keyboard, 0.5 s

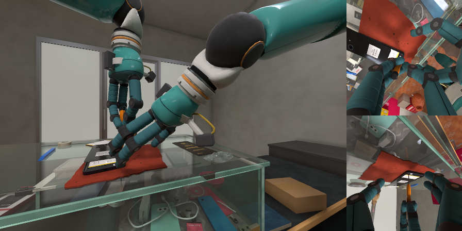R -67 66 240, -64 69 34, -47 0 -88, 85, tips 0 -51 145, 12 51 147, -12 51 147. L -103 14 248, -2 100 1, 79 2 -61, 0, tips 0 3 145, 12 -7 147, -12 -5 145. Base. Head -22 0. Camera 113, 0 0 100, 100 0 0

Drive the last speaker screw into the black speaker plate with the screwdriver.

R> x1 L> a8 f1 s6 k1 e56 l1 middle 0 0 1
